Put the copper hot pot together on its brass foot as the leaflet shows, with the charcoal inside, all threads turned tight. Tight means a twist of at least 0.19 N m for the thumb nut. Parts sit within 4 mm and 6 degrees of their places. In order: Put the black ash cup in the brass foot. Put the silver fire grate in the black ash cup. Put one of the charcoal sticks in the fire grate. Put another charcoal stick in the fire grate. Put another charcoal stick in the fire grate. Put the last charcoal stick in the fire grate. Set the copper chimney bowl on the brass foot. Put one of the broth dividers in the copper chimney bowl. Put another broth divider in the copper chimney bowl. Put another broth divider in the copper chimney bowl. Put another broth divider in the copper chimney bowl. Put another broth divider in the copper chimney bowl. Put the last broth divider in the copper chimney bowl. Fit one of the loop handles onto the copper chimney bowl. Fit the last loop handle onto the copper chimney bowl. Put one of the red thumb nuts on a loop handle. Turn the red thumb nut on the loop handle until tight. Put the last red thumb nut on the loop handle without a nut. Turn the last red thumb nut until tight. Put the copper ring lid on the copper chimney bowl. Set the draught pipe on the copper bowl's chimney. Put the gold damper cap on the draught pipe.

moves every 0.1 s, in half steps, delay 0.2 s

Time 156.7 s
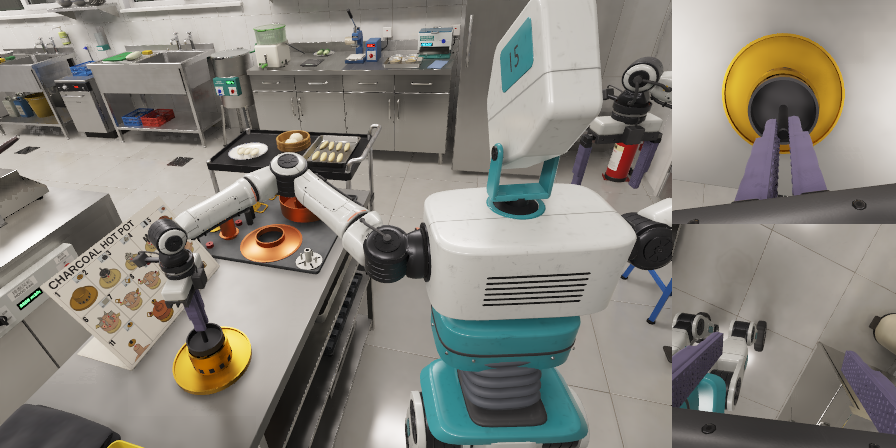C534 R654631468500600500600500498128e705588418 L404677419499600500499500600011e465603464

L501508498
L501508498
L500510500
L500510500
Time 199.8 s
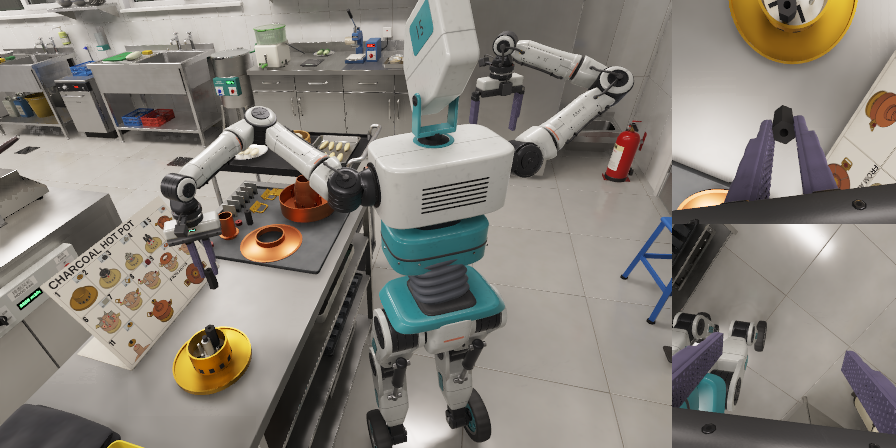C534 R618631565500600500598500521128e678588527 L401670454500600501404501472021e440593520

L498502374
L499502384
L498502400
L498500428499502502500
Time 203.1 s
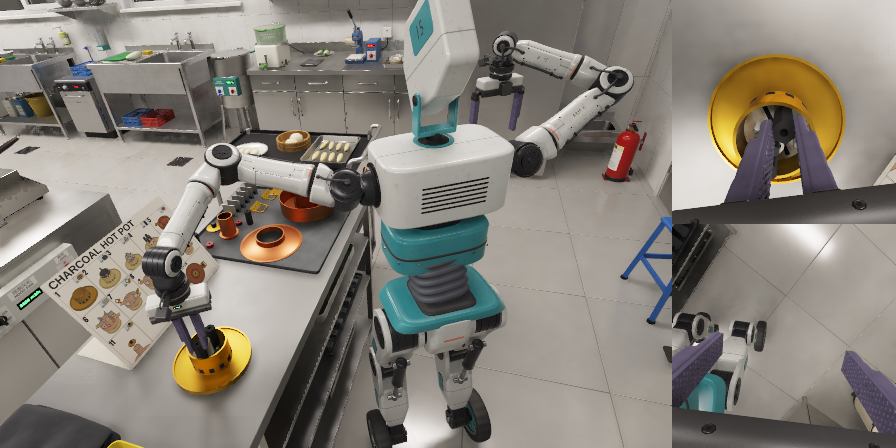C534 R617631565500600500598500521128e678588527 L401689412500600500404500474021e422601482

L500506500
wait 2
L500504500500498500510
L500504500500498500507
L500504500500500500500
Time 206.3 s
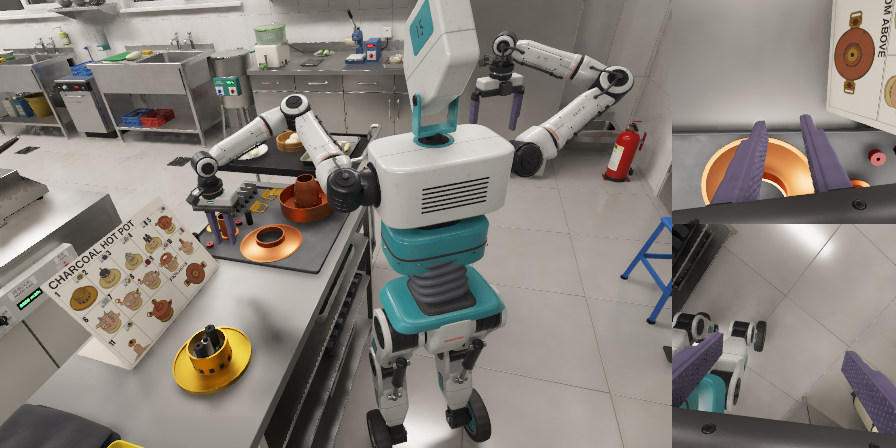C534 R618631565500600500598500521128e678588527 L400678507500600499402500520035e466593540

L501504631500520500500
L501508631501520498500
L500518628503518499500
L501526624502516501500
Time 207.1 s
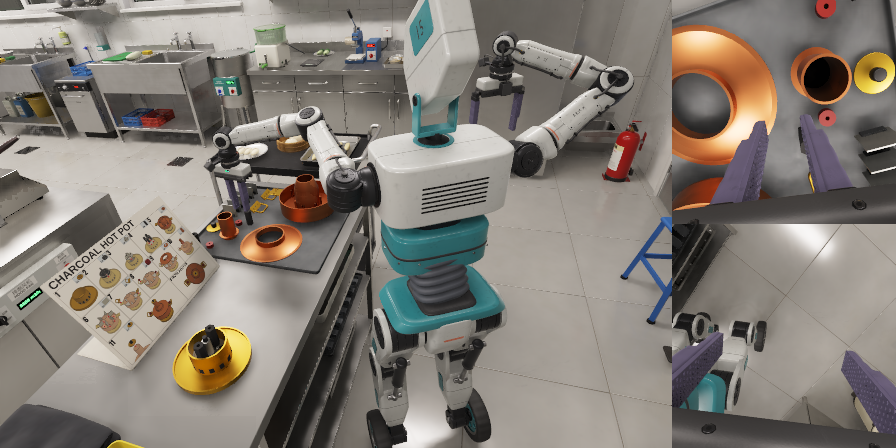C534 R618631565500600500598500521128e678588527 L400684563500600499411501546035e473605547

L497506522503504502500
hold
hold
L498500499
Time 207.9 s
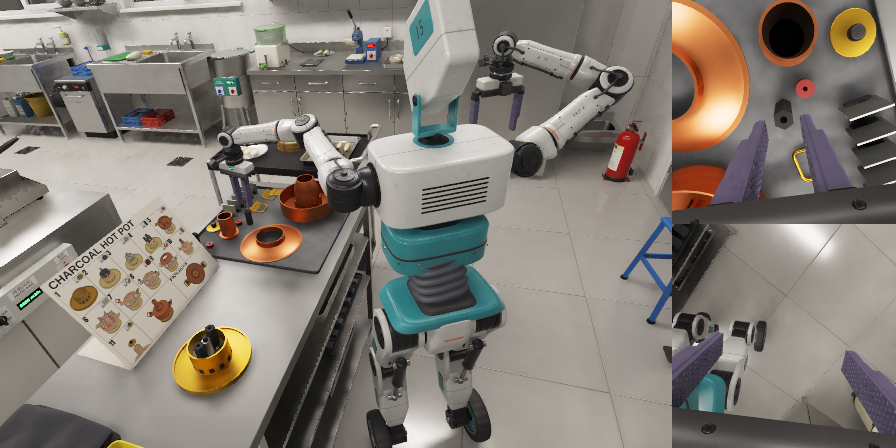C534 R617631565500600500598500521128e678588527 L400687574500600500414500552035e470610547

L498536499500502500500
L500532500
L500524500
L500512500
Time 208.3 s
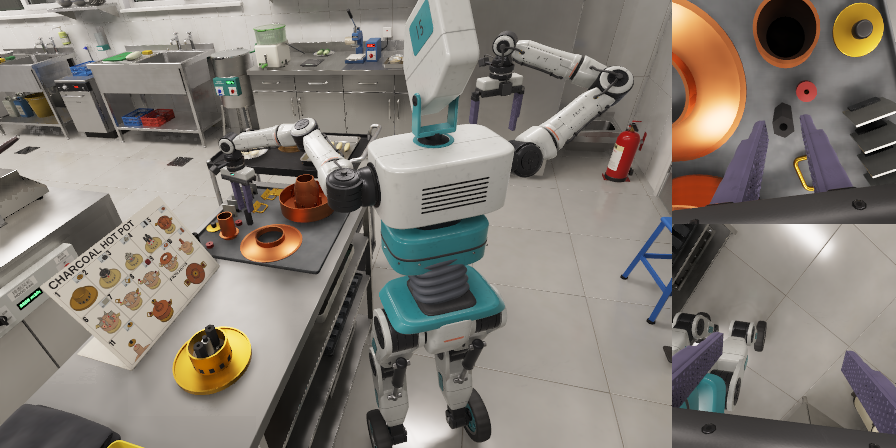C534 R617631565500600500598500521128e678588527 L400694574500600500415500553035e469613547

L500504500
hold
L500500500500500500464
hold
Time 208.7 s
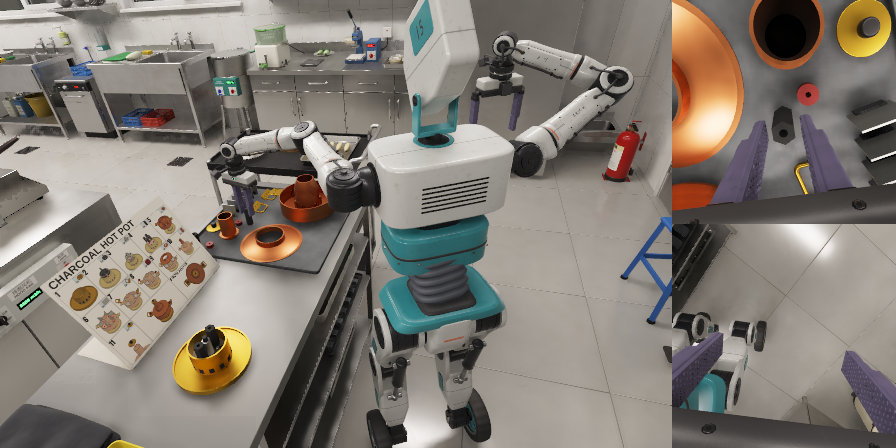C534 R618631565500600500598500521128e678588527 L400697574500600500415500553035e469615547

hold
hold
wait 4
L500482500
L499462497
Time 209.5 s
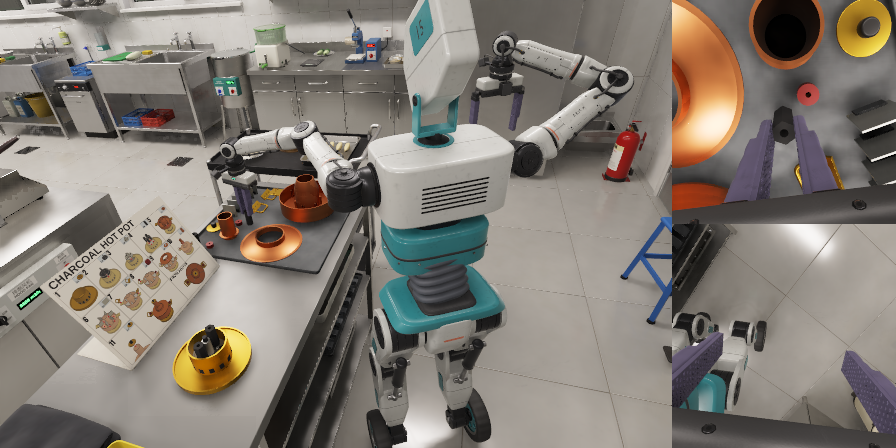C534 R617631565500600500598500521128e678588527 L400697574500600500415500553021e469615547

L501440488500502500500
L500432471500506500500e511448495
L496442437500516500500e513446495
L496458403498524499500e517450492
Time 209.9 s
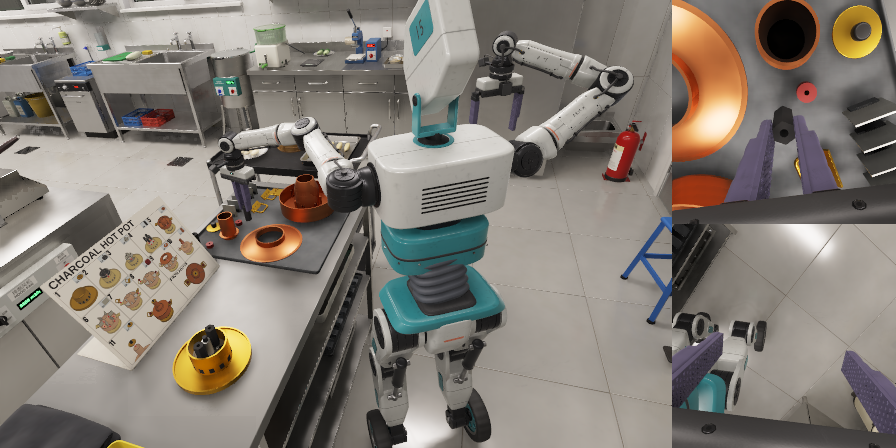C534 R617631565500600500598500521128e678588527 L400690573500600500415500553021e470611547

L496468384498528499500
L496470377498530499500
L496470374498530499500
L496472374498530499500
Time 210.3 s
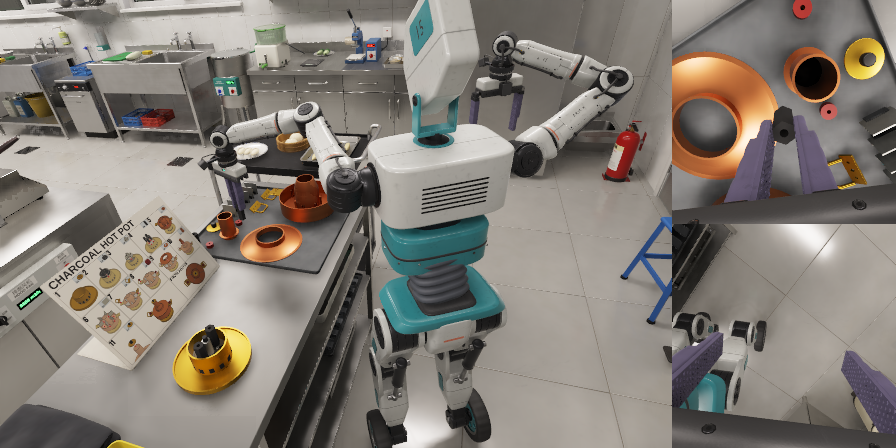C534 R617631565500600500598500521128e678588527 L399679554500600501425499566021e473599545

L495472376497528501500
L495472376497528501500
L495476376498530499500
L496482374498530499500e460456456
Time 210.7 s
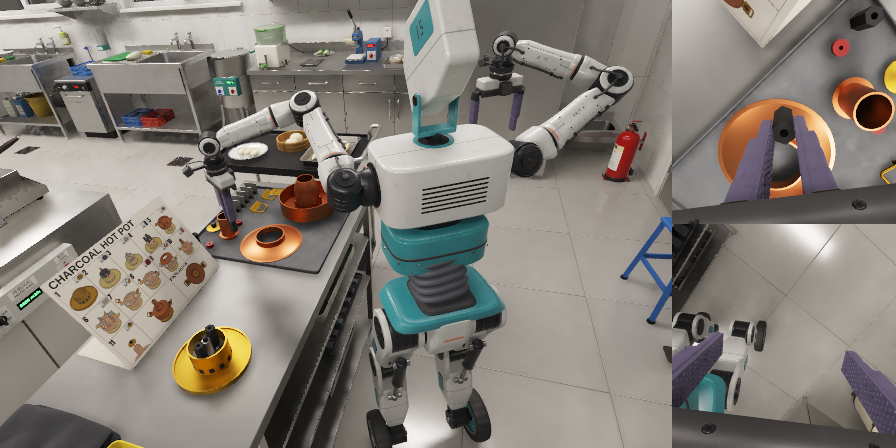C534 R618631565500600500598500521128e678588527 L399674530500600501439499580021e471590540

L494492373499530502500
L496500374499530502500
L496502374498530499500
L493502375498530499500
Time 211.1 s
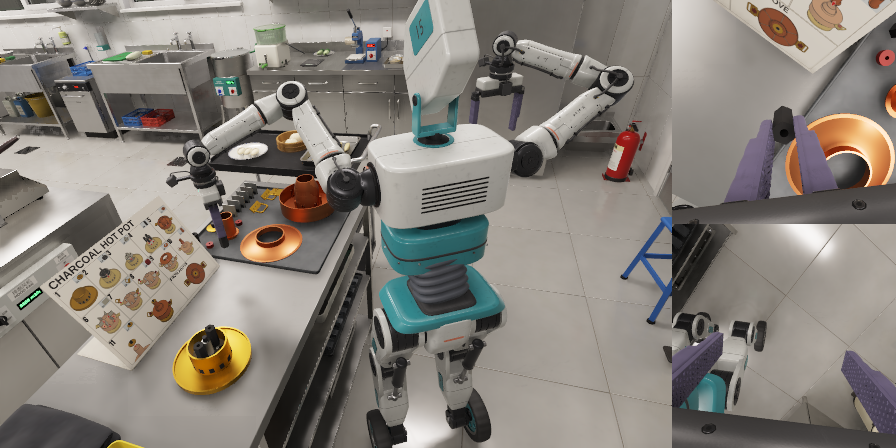C534 R617631565500600500598500521128e678588527 L398669500500600501461499592021e463580531

L494502373497530501500
L496502374499530502500
L496502374499530502500
L496502374497530501500
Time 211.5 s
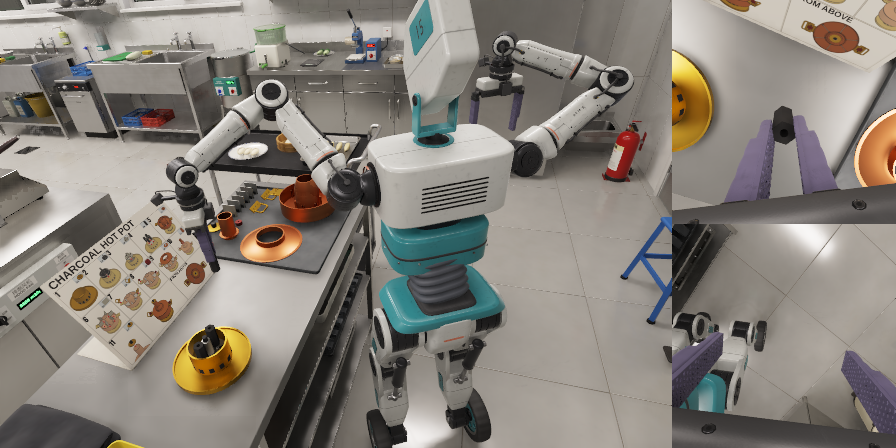C534 R617631565500600500598500521128e678588527 L397670472500600501483500598021e451575517

L494500373497530501500e459492407
L495500376500530500500
L497502387500528500500
L496504403497524501500e466526443
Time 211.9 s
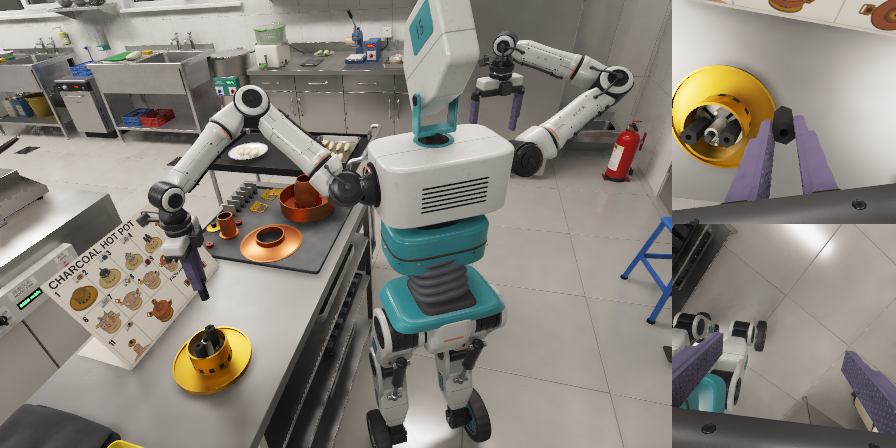C534 R617631565500600500598500521128e678588527 L397670444500600500505500600021e441572497

L496500430497516501500e471530468
L497498454499510502500e481524482
L498500477499506502500e490514493
hold
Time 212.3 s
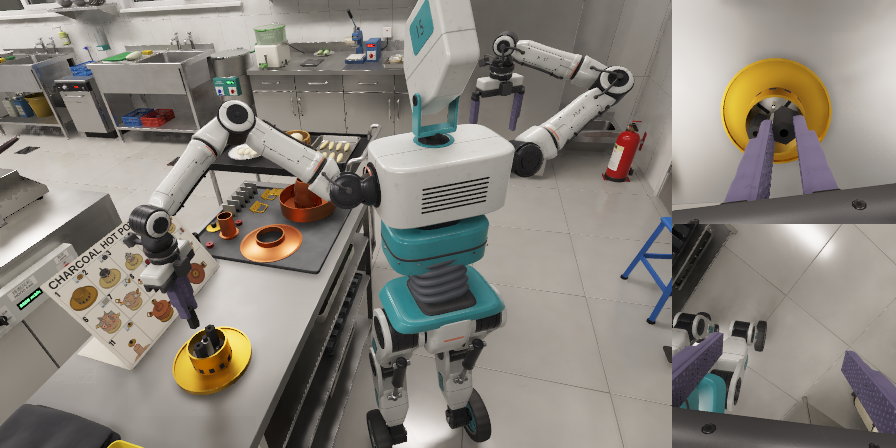C534 R617631565500600500598500521128e678588527 L396671423501600501523499597021e434577482

hold
hold
hold
hold
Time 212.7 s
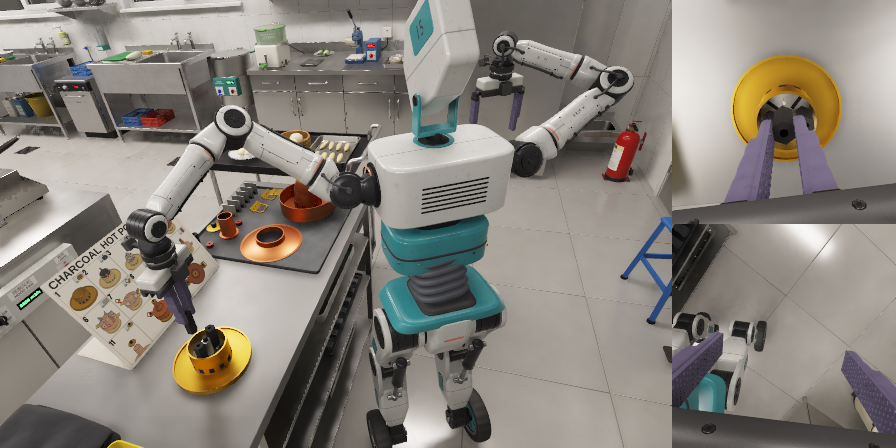C534 R617631565500600500598500521128e678588527 L396671420500600500525500597021e432578481

L499514502
L497528501
L498538499
L500542500
L502540501
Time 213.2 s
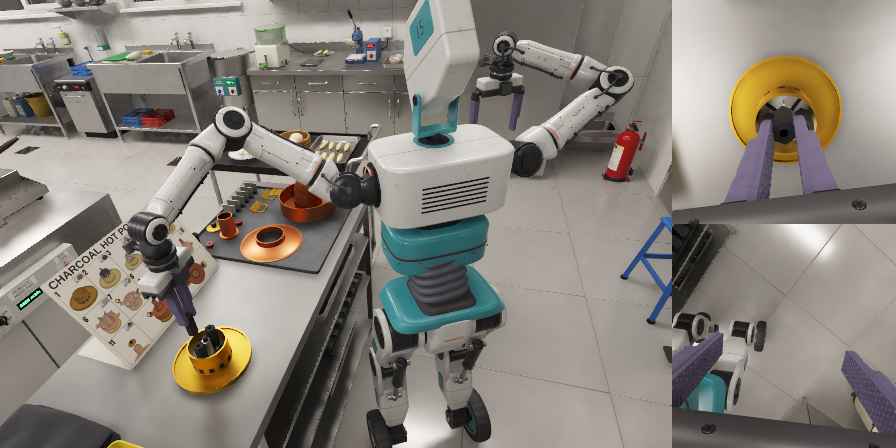C534 R618631565500600500598500521128e678588527 L396674421500600500525500597021e432579481

L500530500
L500518500
hold
hold
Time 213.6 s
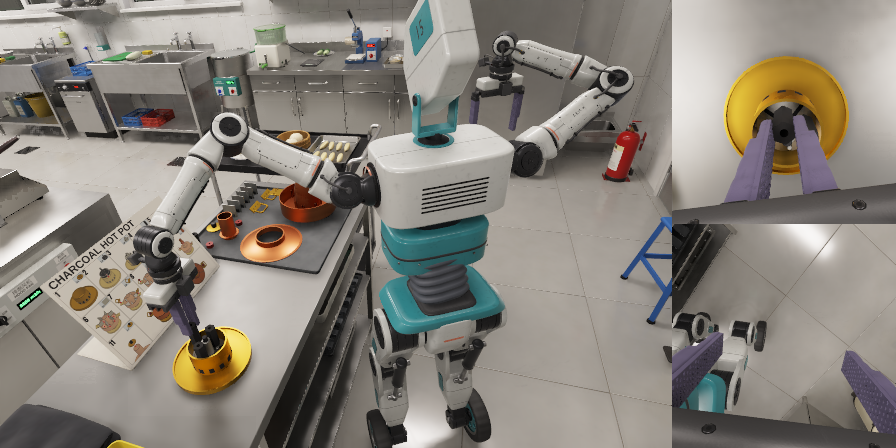C534 R617631565500600500598500521128e678588527 L396682421500600500525500597021e430582479

hold
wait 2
L500504500
L500508500
L500512500
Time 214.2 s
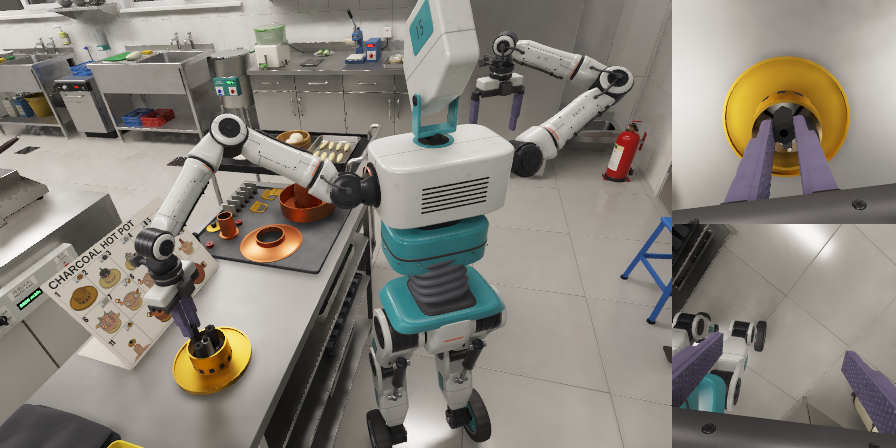C534 R617631565500600500598500521128e678588527 L396683421500600500525500597021e430582479

L500512500
L500512500
L500512500
L500512500
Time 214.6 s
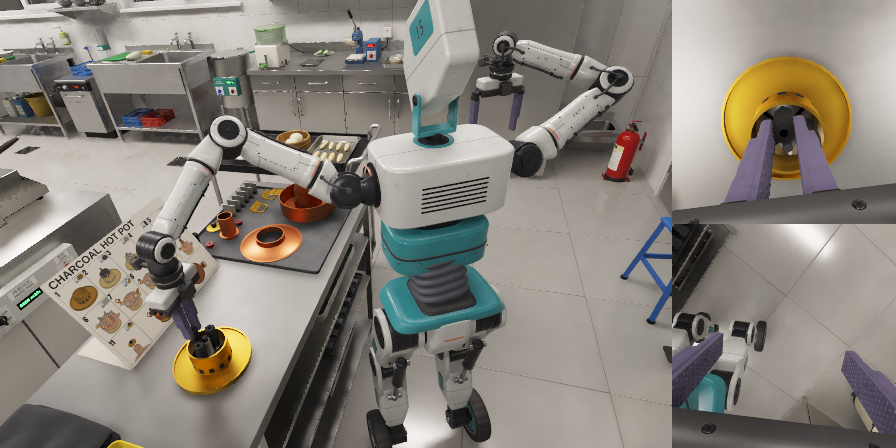C534 R617631565500600500598500521128e678588527 L396685420500600500525500597021e429583479

L500512500
L500512500
L500510500
L500510500
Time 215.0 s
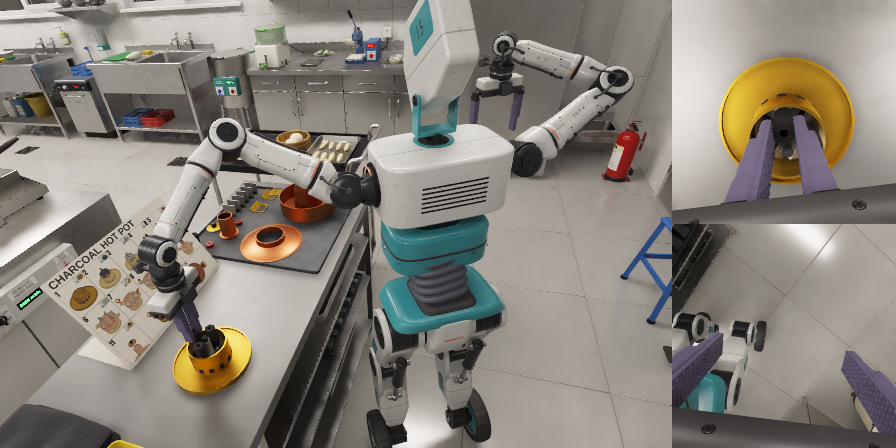C534 R617631565500600500598500521128e678588527 L396688421500600500525500597021e428584478

L500510500
L500508500
hold
hold
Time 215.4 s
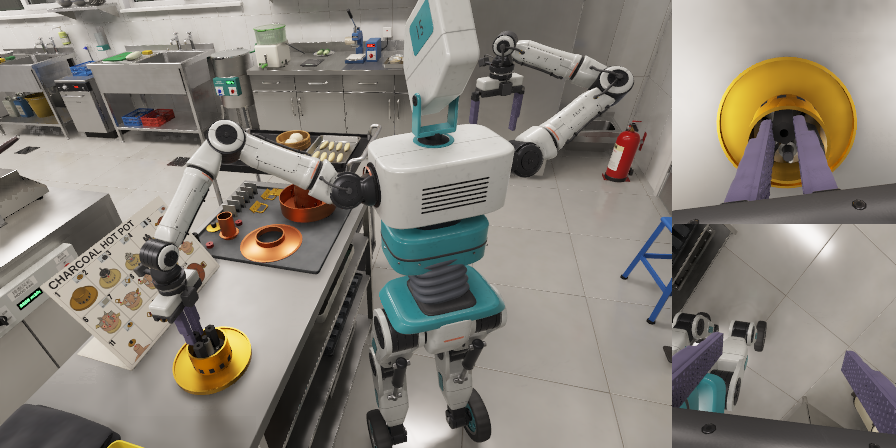C534 R618631565500600500598500521128e678588527 L396690420500600500525500597021e428585477

L500502500500500500510
L500502500500500500507
hold
hold
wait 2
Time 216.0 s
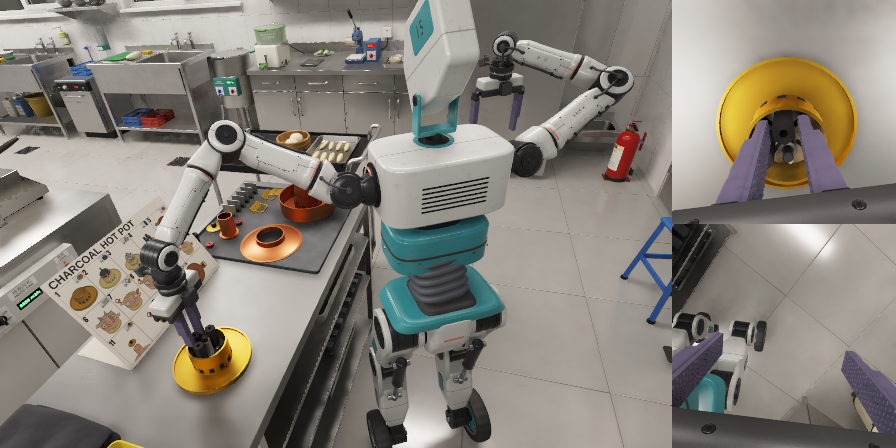C534 R618631565500600500598500521128e678588527 L396690421500600500525500597030e428585477

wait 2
L500486500
L500472500
L500458500
L500452500500500500507
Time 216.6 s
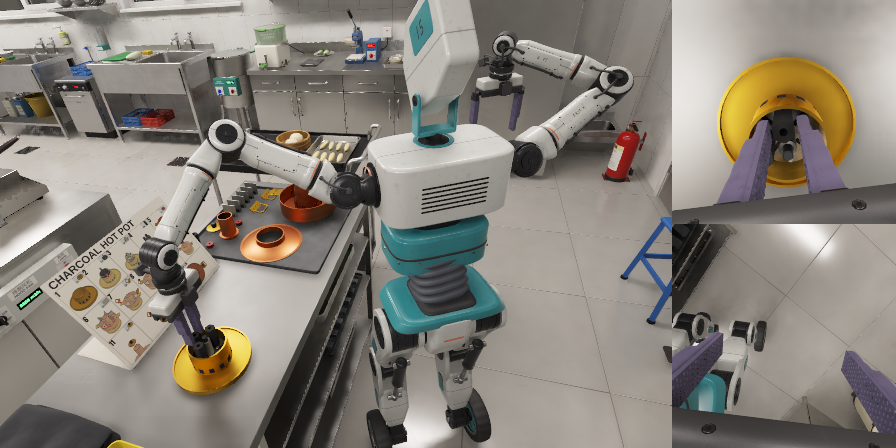C534 R617631565500600500598500521128e678588527 L396688421500600500525500597028e428585477

L500460500
L500476500
L500490500
hold
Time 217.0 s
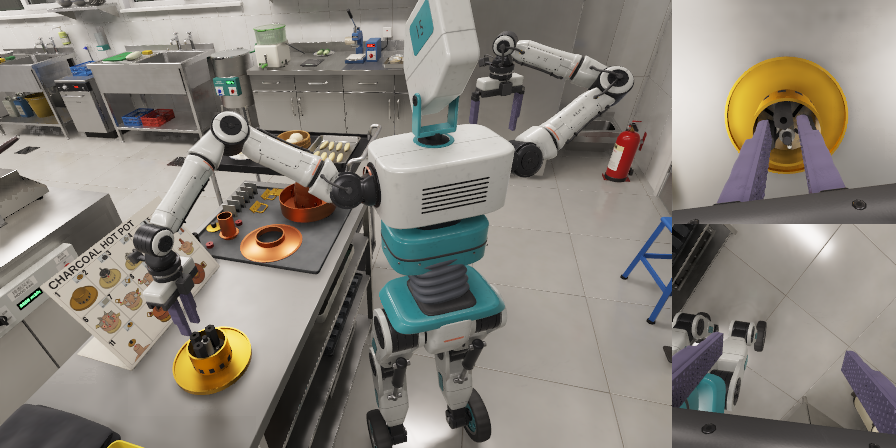C534 R618631565500600500598500521128e678588527 L396680421500600500525500597028e430581480

hold
hold
L500500500
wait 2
B501500496
B502500483
B504500465
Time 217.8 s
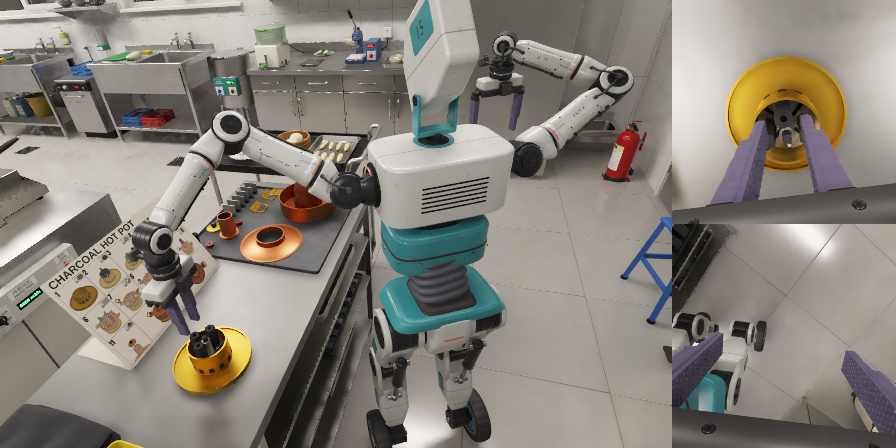C534 R617631565500600500598500521128e678588527 L396679421500600500525500597035e430581480

R503500499 L499500504 B505500450
B507500440
B507499436
B507499438
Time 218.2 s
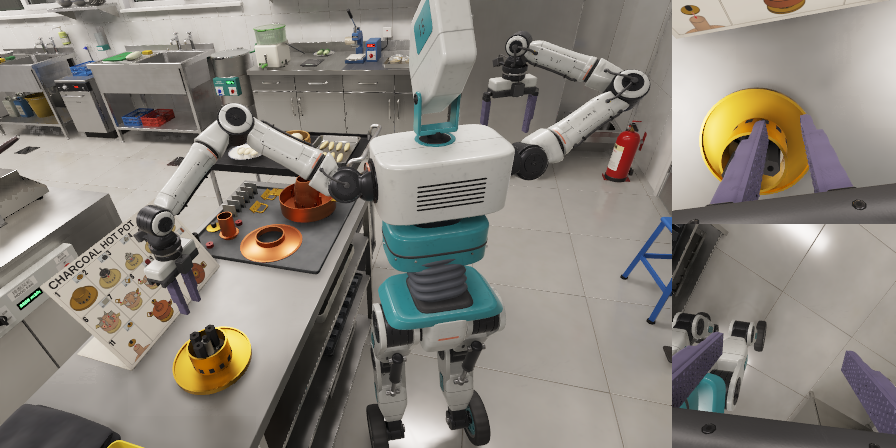C534 R627631559500600500600500509128e682588517 L390679442500600500536500593035e431581493

B506500446
B505500460
L498500499 B502500477
L499500497
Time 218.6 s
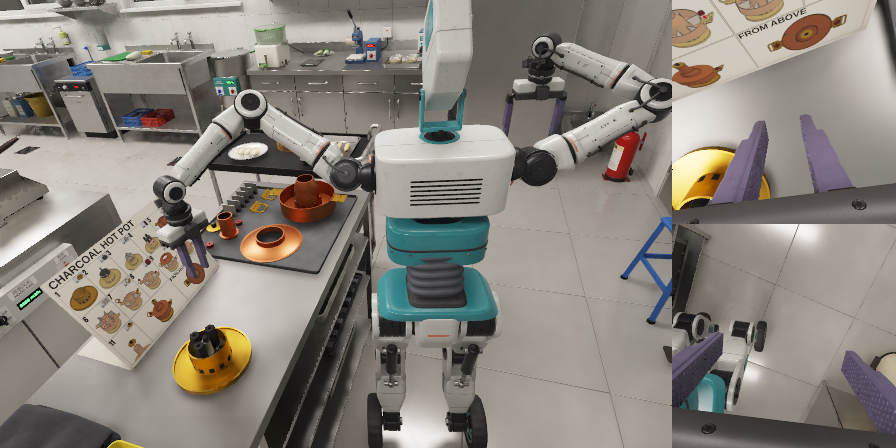C534 R641631548499600500600501492128e688588496 L387679475500600500552500585035e436581520

R497500501 L499500494
hold
hold
hold
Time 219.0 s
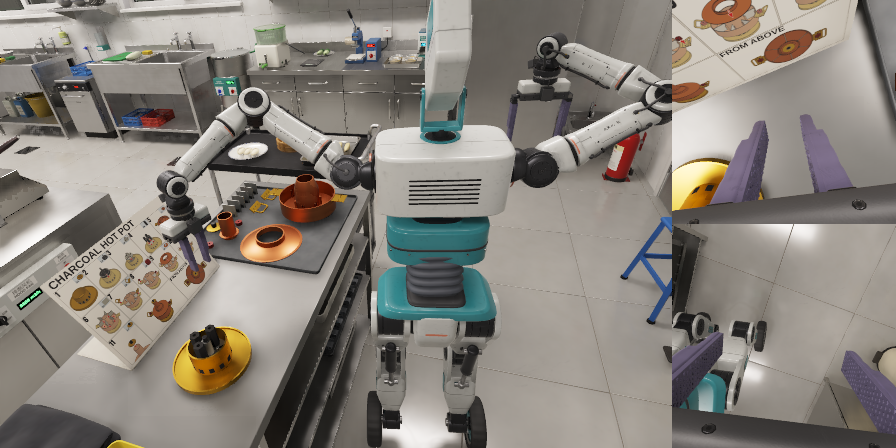C534 R642631546500600500599500489128e688588492 L387679479500600500554500584035e438581525

hold
hold
L493490514500506500500
L486476532500512500500
L478458555500520500500
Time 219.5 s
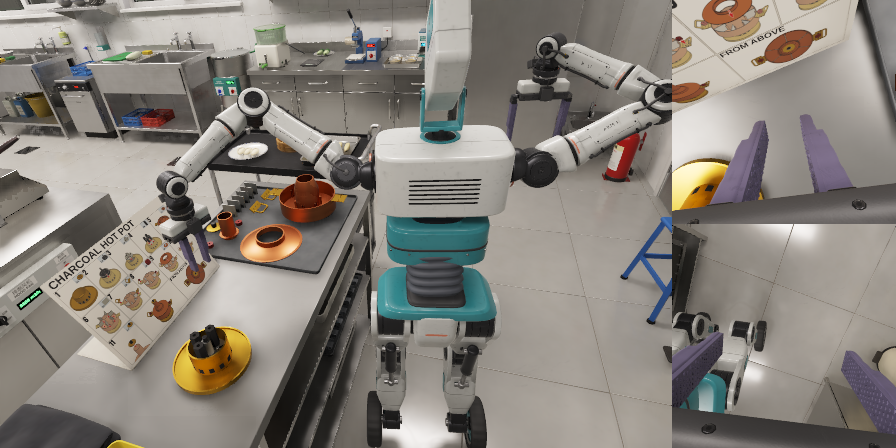C534 R642631546500600500599500489128e688588492 L387679479500600500554500584035e438581524

L469444571500528500500
L463432586500534500500
L460426596500536500500
L457424599500538500500
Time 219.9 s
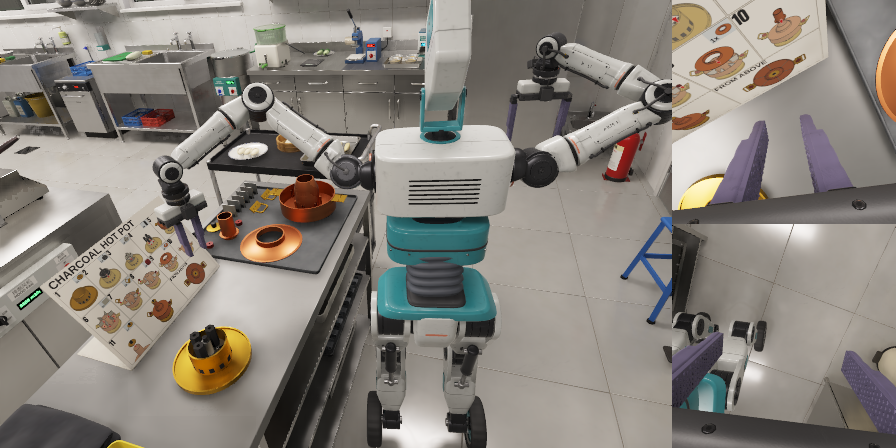C534 R642631546500600500599500489128e688588492 L382670490500600500566500575035e442578528

L456426598501538498500
L457426596501538498500
L458432595502536501500
L460456591502534501500
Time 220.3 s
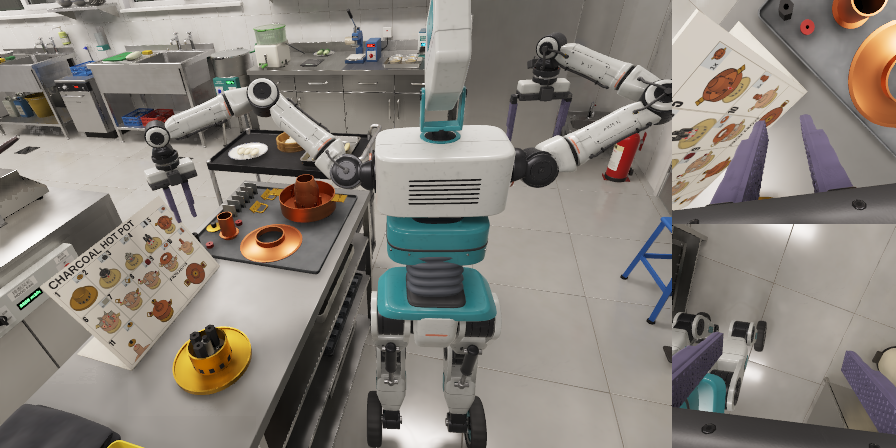C534 R642631546500600500599500489128e688588492 L372654511500600499585500553035e444577531

L464492582502532501500
L471552565503526499500
L478600548503518499500
L483614537502514501500
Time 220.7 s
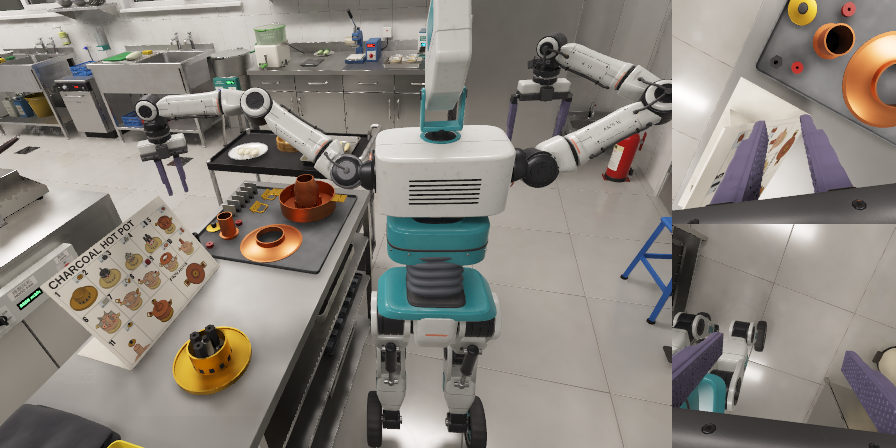C534 R642631546500600500599500489128e688588492 L364644530500600499595500530035e438584529

L484600530502512501500
L490572522502508501500
L493546514502504501500
L497522508502502501500
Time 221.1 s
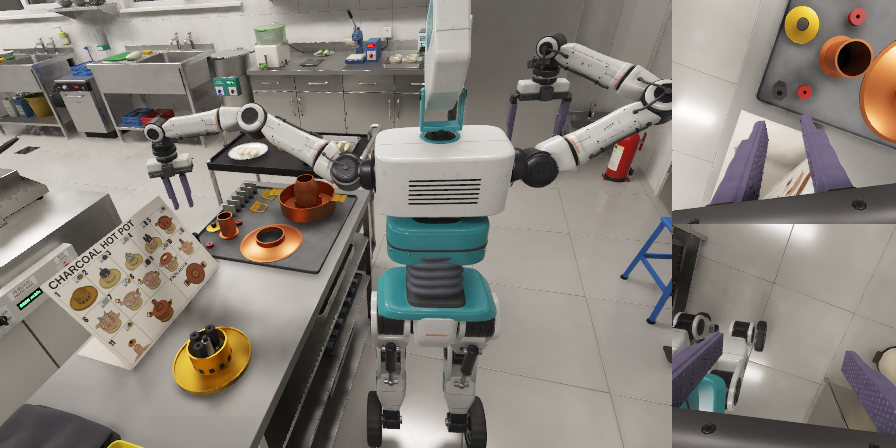C534 R642631546500600500599500489128e688588492 L360666539501600499598500518035e434595532

hold
L500500500
hold
hold
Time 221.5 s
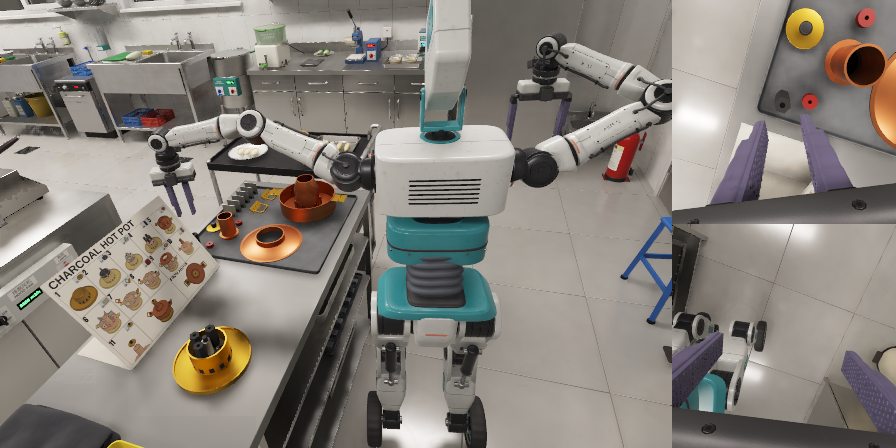C534 R642631546500600500599500489128e688588492 L359672541500600500599500516035e433598533

Le499510509
Le500520517
Le504522519
Le501528520
Le500530517
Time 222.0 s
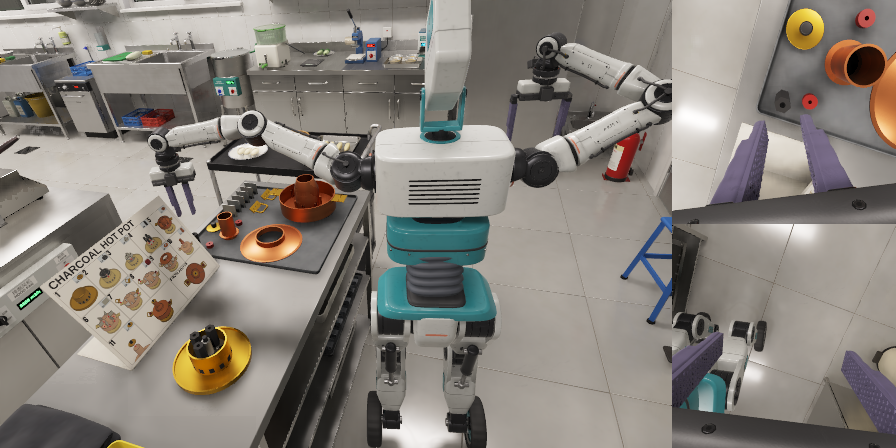C534 R642631546500600500599500489128e688588492 L359672541500600500599500516035e433600535

Le498530513
Le499532512
Le497532508
Le495528504
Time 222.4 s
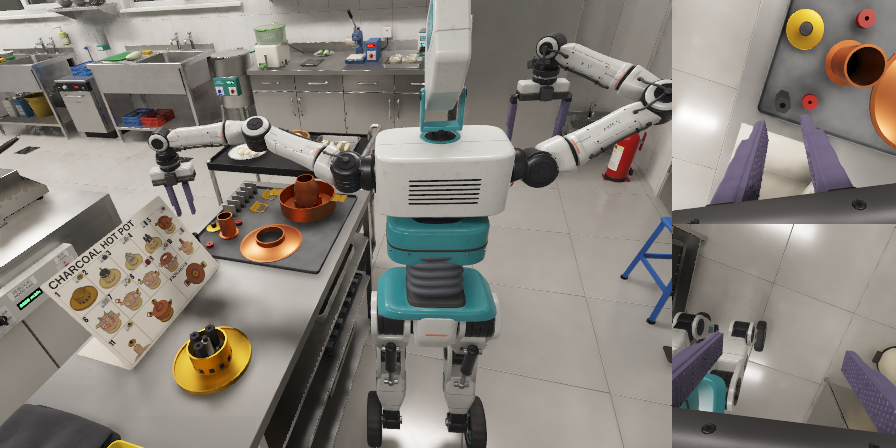C534 R642631546500600500599500489128e688588492 L359672541500600500599500516035e434606539

hold
hold
hold
L499504502500496500500
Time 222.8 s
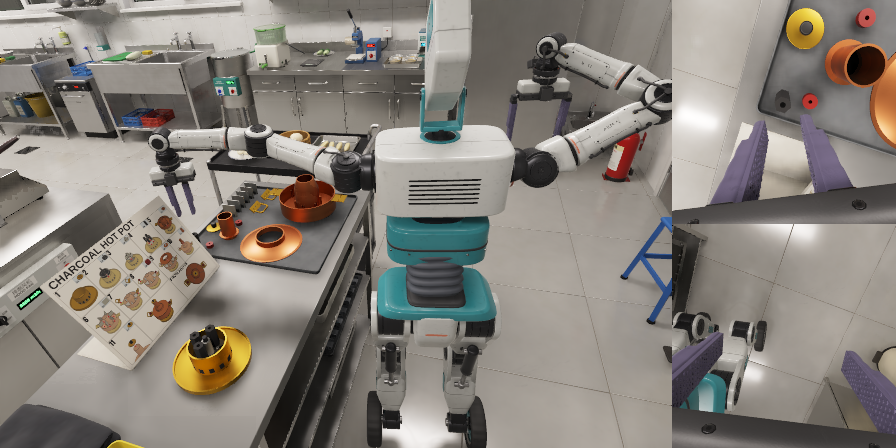C534 R642630546500600500599500489128e688588492 L359672541500600499599500516035e433612540

L498512503502492501500
L498528503
L499540502500496500500
L500548500
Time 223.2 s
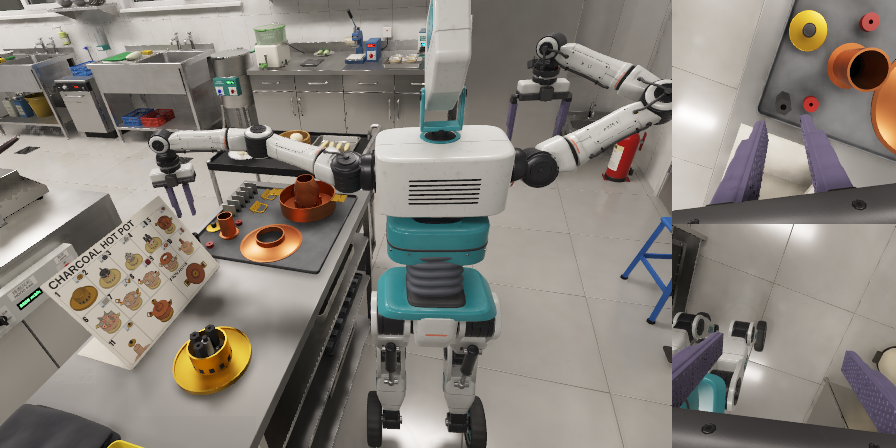C534 R642631546500600500599500489128e688588492 L358674541500600500598500519035e433612540

L500552500
L500554500
L500552500
L500546500
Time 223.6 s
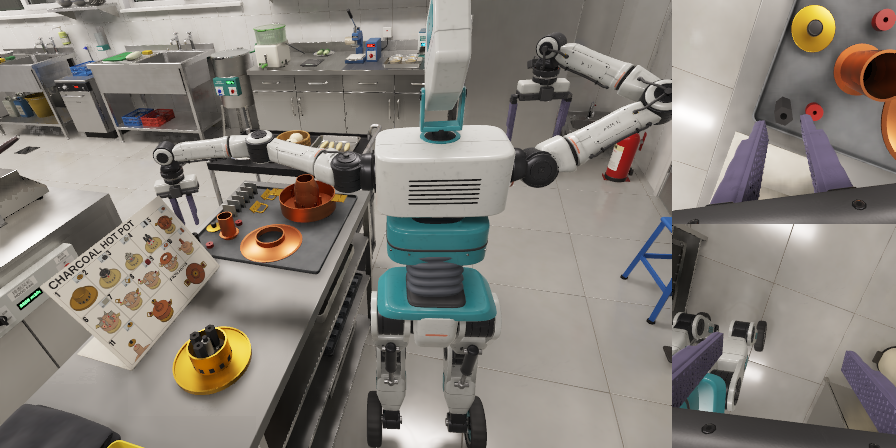C534 R642631546500600500599500489128e688588492 L358685541500600500598500520035e434617541

L500540500
L500530500
L500522500
L499512502
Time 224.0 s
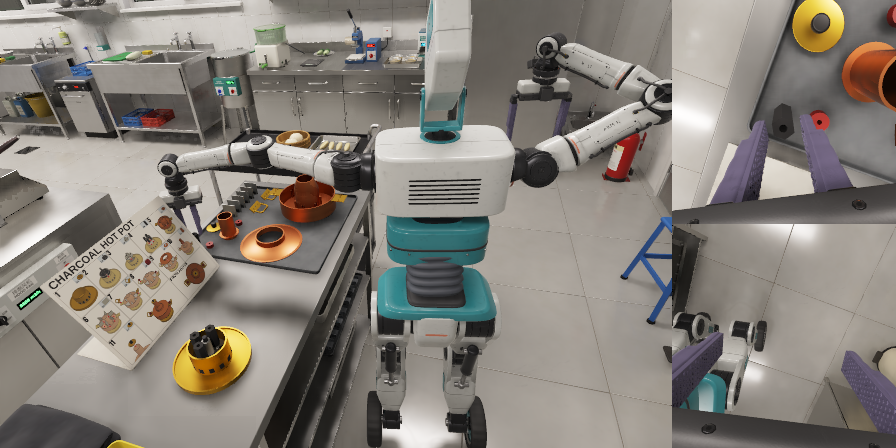C534 R642631546500600500599500489128e688588492 L358695541500600500598500520035e433621541

hold
hold
L501500498500500500464
hold
hold
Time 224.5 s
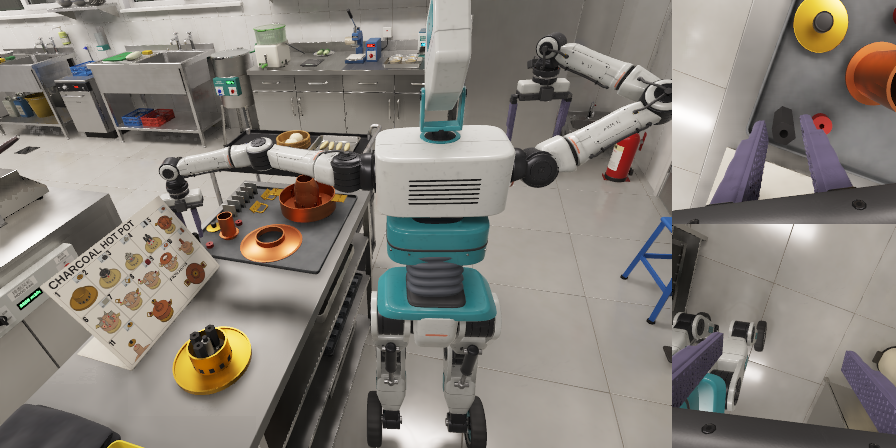C534 R642631546500600500599500489128e688588492 L358697541500600500598500520035e433623541

hold
hold
hold
hold
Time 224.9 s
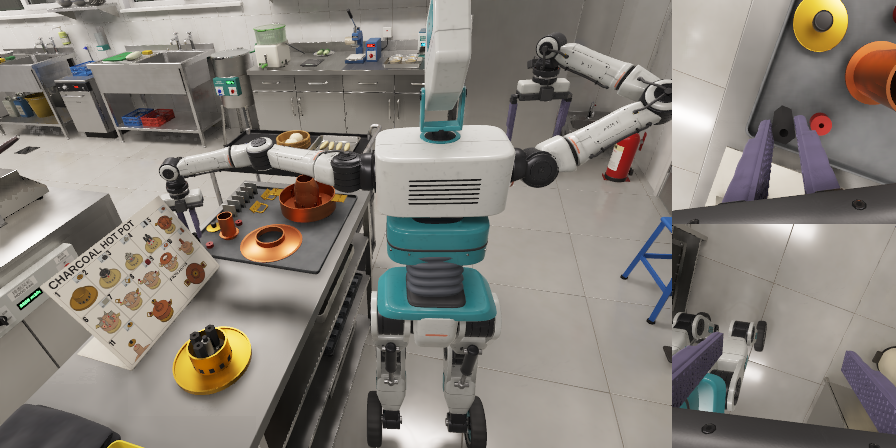C534 R642631546500600500599500489128e688588492 L358697541500600500598500520022e433623541

hold
L500480500
L500458500
L500436500
L500420500
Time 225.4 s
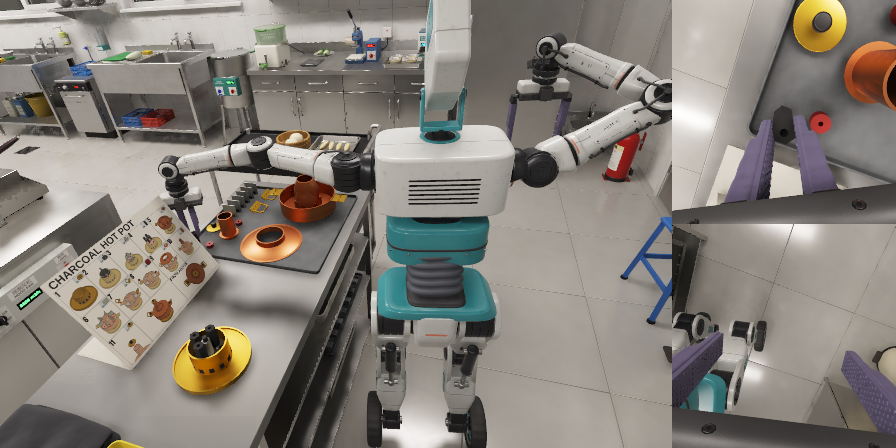C534 R642631546500600500599500489128e688588492 L358694541500600500598500520021e433622541

L500414500
L502412497500498500500
L512414482500494500500e505466503
L522416464500488500500
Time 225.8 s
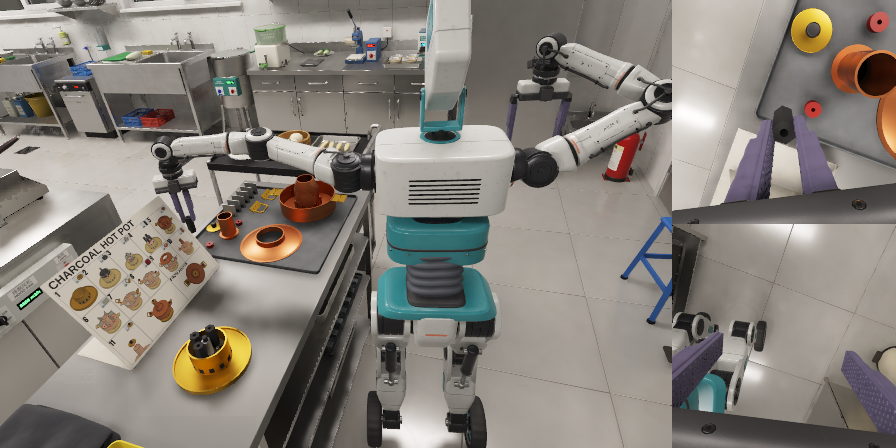C534 R642631546500600500599500489128e688588492 L358677541500600500598500520021e434615541

L537420441500478500500
L552426419498470499500
L560450403498464499500e526468522
L565478397499462497500e523472516
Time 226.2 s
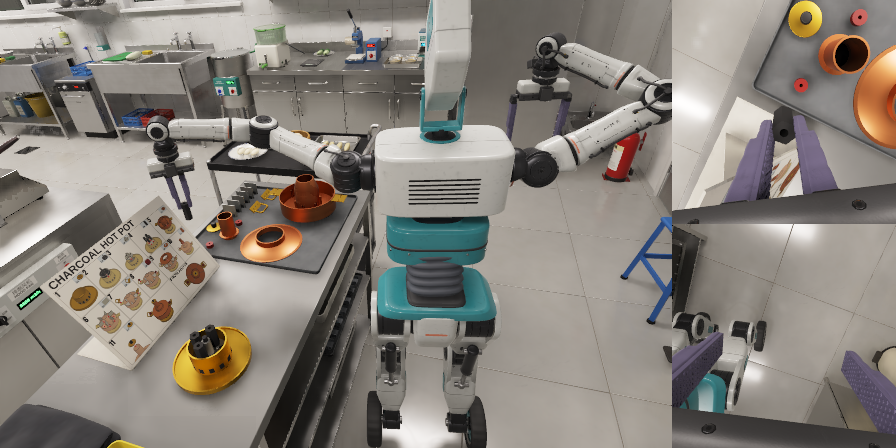C534 R642631546500600500599500489128e688588492 L365659532499600501595501532021e437607543

L567506393499462497500
L568524392498460496500
L569532390497460498500
L571532388497460498500
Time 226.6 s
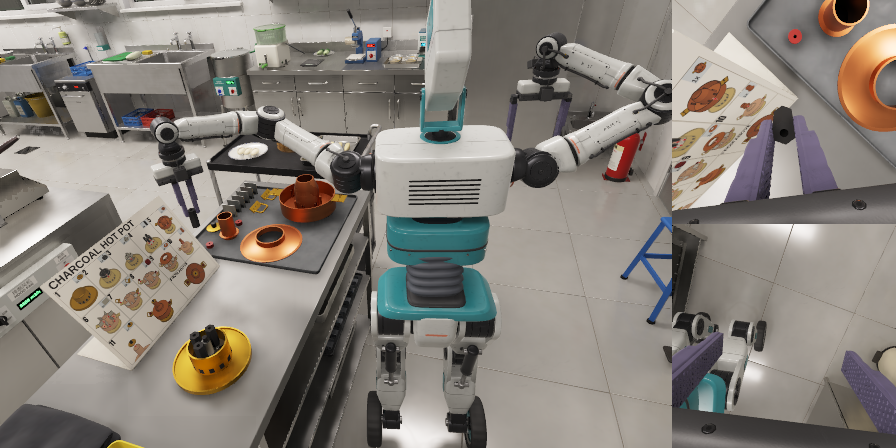C534 R642631546500600500599500489128e688588492 L377655513499600502584500554021e442601548

L569530387498460499500
L567530391498460499500
L563528400498464499500
L555524414499470497500
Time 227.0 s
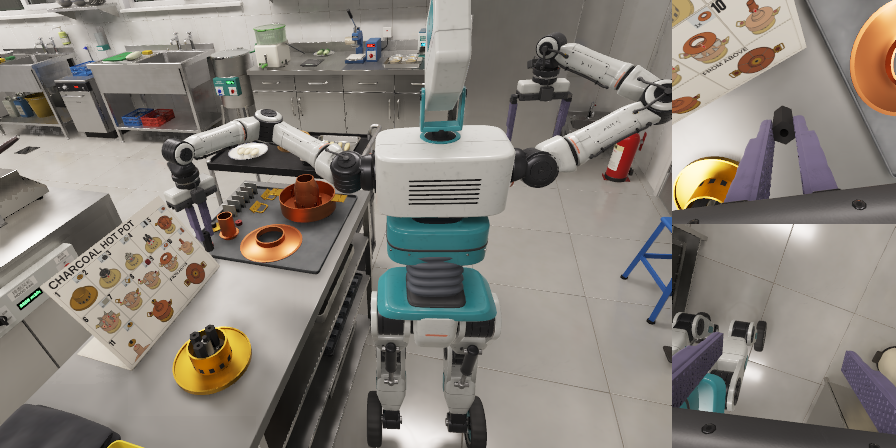C534 R642631546500600500599500489128e688588492 L394662486499600501561500579021e440603546

L541518436498478499500
L526512457498484499500
L513506480
L504502493
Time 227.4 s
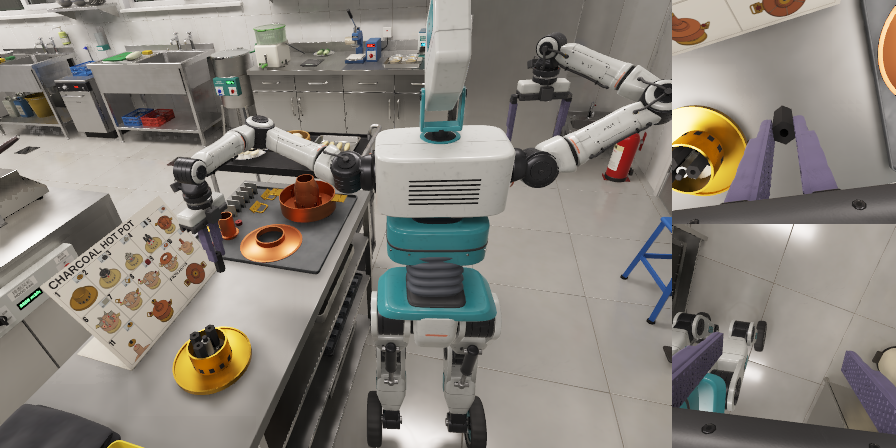C534 R642631546500600500599500489128e688588492 L404667470499600501544500590021e435605539

hold
hold
B499500501
B490500510
B475499525
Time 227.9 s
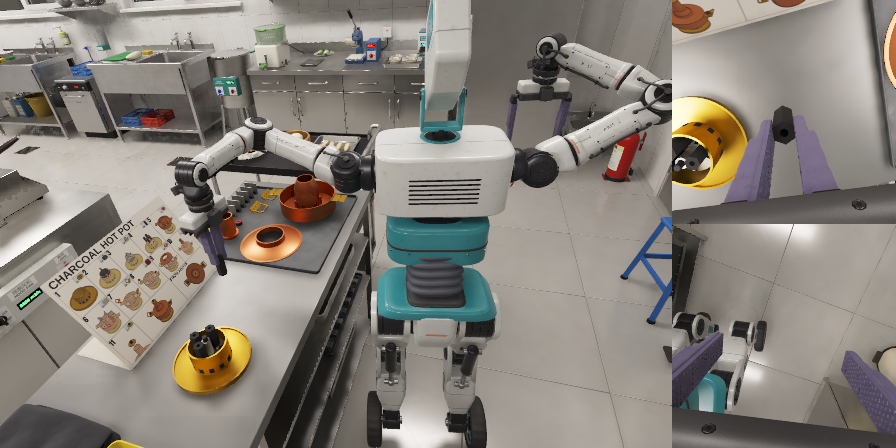C534 R642631546500600500599500489128e688588492 L405667468500600500542500591021e434605538

B460499539
R497496493 L499502490 B453498546
B454498545
B464499536
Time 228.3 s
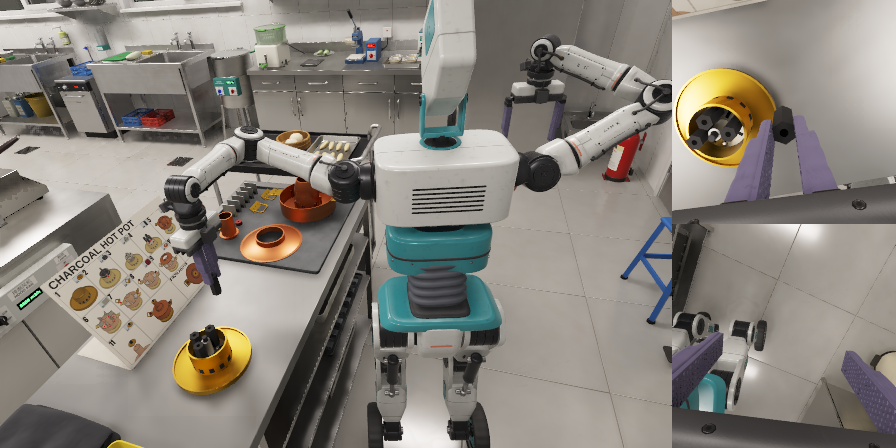C534 R635631541500600500600500498128e686588491 L406667443500600500534500594021e429605520

B481500519
L500498507
R501504506
hold
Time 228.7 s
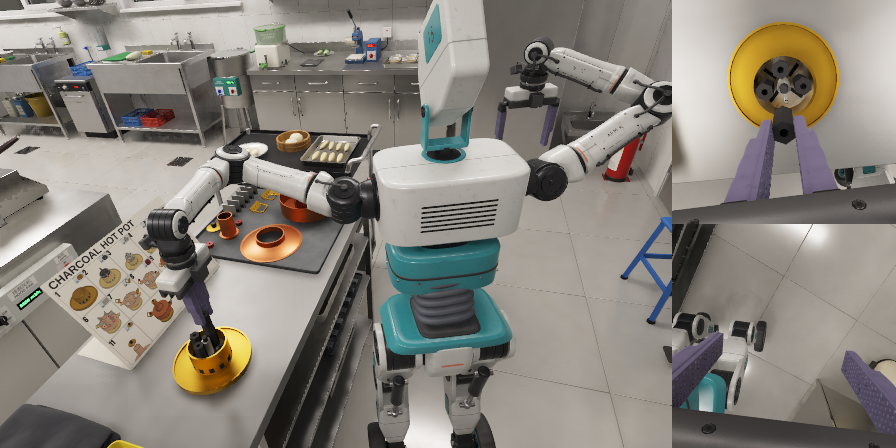C534 R628630534500600501600500507128e683588489 L409667416499600501526499597021e425605489

hold
R499498497
hold
hold
